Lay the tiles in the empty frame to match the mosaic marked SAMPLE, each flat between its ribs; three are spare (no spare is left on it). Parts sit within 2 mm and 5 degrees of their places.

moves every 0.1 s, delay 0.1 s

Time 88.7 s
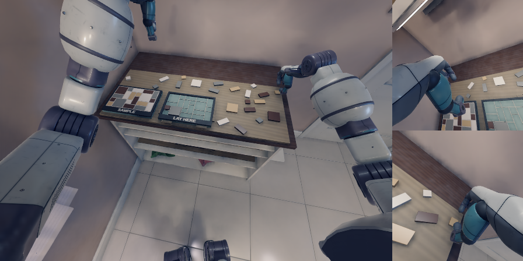C557 R615644415500600500509500600020t524530633i525586635m509554593e633612278 L460572406500600500515500401033t523478638i524405640m509446593e411592311

R497513497
R500511499
R500507500
R500502501501499500500
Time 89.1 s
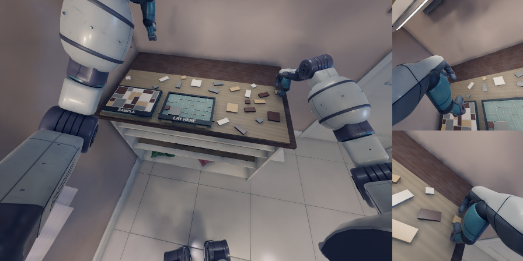C557 R614648414500600500509500600020t524530633i525586635m509554593e632613277 L460572406500600500515500401033t523478638i524405640m509446593e411592311

hold
hold
hold
R500502500
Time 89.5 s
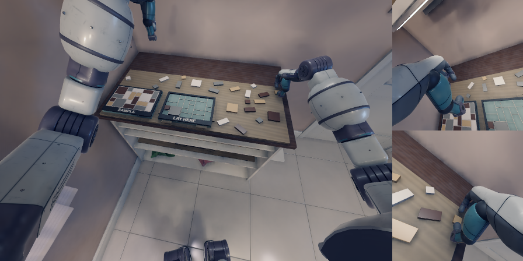C557 R614649414500600500508500600020t524530633i525586635m509554593e632613276 L460572406500600500515500401033t523478638i524405640m509446593e411592311

R500504499
R500506499
R501505500
R500505500
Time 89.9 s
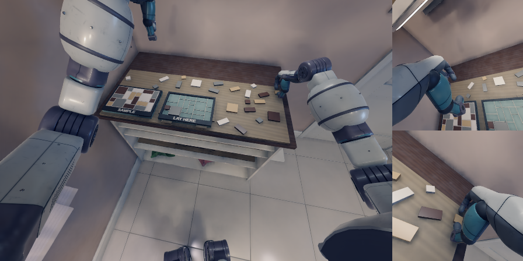C557 R614650414500600500508500600020t524530633i525586635m509554593e632614276 L460572406500600500515500401033t523478638i524405640m509446593e411592311

R500506500
R500506500
R500506500
R500506500
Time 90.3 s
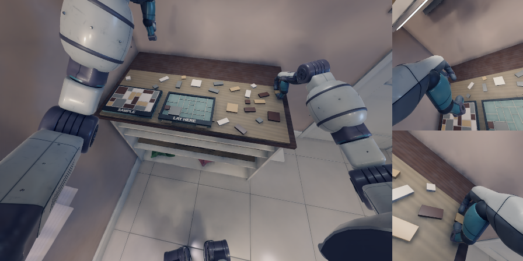C557 R614652414500600501508500600020t524530633i525586635m509554593e631615276 L460572406500600500515500401033t523478638i524405640m509446593e411592311

R500500500
Ri500501501
hold
hold
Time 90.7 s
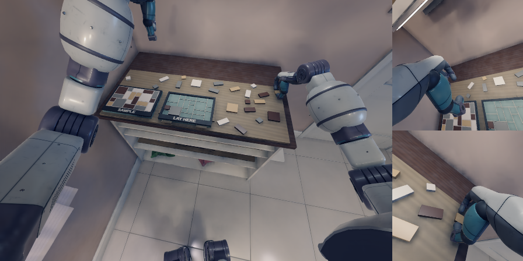C557 R614652414500600501508499600020t524530633i525586635m509554593e631615276 L460572406500600500515500401033t523478638i524405640m509446593e411592311

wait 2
R500498500499501499500t500501500i500499500
R500495500t500505500i500495500
hold
Ri500495500
